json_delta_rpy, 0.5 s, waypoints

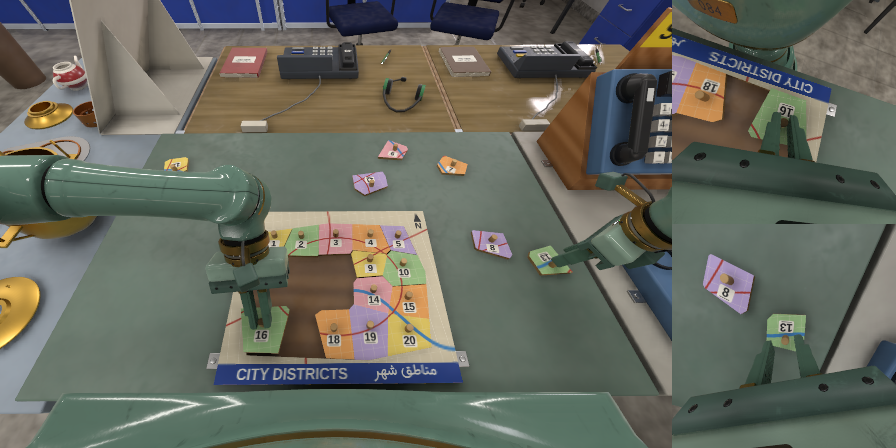R 378 -442 53, 15 9 -98, 51 -86 0, 29. L 262 125 52, -58 -5 -81, -10 100 1, 11. Base. Head 0 57. Camera 161 -1 500, 54 0 -84, 0 -100 0

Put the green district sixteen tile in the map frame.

{"right": {"position": {"x": 0.0, "y": -1.7, "z": -6.0}, "rotation": {"roll": -0.4, "pitch": 0.4, "yaw": -0.3}}, "left": {"position": {"x": -0.2, "y": -0.8, "z": -5.9}, "rotation": {"roll": -0.2, "pitch": -0.2, "yaw": 0.0}, "grip": 0.00}, "base": {"forward": -0.1, "left": 0.0, "turn_left": 0.0}}
